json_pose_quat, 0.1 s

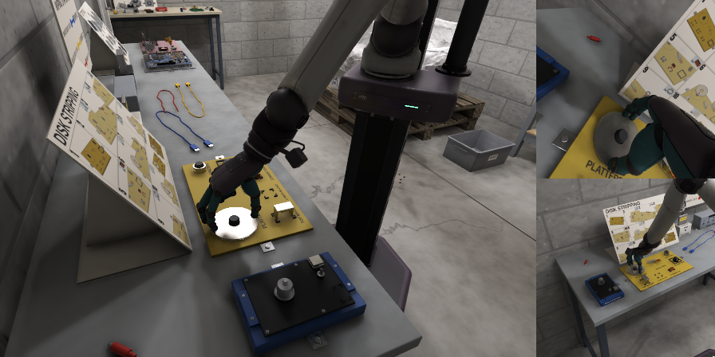R 573 -154 27, 0 0 -100, 77 -64 0, 72, tips 15 3 124, 24 89 125, 6 92 125, -10 42 56, -22 42 51. Base. Camera 966 131 451, -73 -39 -56, -48 88 2
{"arm": {"position": [0.573, -0.154, 0.027], "rotation": [0.001, 0.905, 0.425, 0.001], "gripper": 0.072, "thumb": [0.015, 0.003, 0.124], "index": [0.024, 0.089, 0.125], "middle": [0.006, 0.092, 0.125], "ring": [-0.010, 0.042, 0.056], "little": [-0.022, 0.042, 0.051]}, "base": [0.000, 0.000, 0.000]}

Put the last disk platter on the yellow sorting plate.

{"arm": {"position": [0.573, -0.154, 0.024], "rotation": [0.000, 0.905, 0.425, 0.001], "gripper": 0.057, "thumb": [0.016, 0.032, 0.122], "index": [0.023, 0.076, 0.125], "middle": [0.006, 0.078, 0.123], "ring": [-0.010, 0.043, 0.056]}}
